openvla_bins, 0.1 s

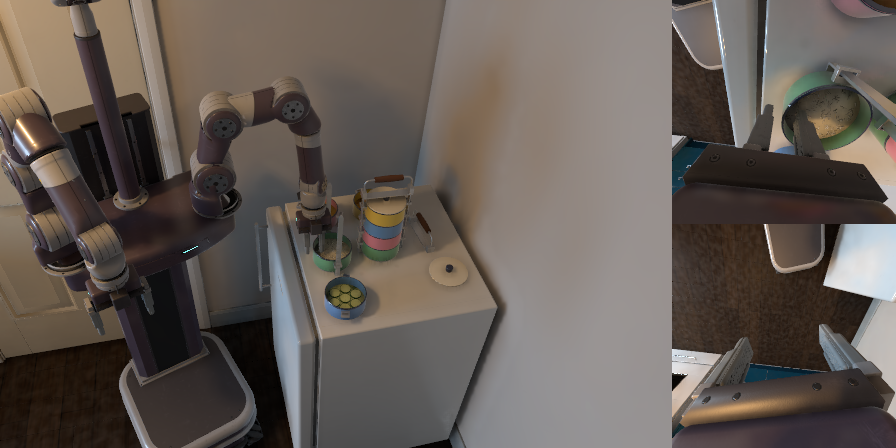R -446 196 1238, -4 72 70, 84 -35 41, 94. L -65 69 1714, -1 82 58, 97 -12 19, 31. Base. Camera 1303, 4 -72 -70

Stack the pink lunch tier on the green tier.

128 128 128 128 128 128 255 126 118 117 130 125 126 84 128 128 128
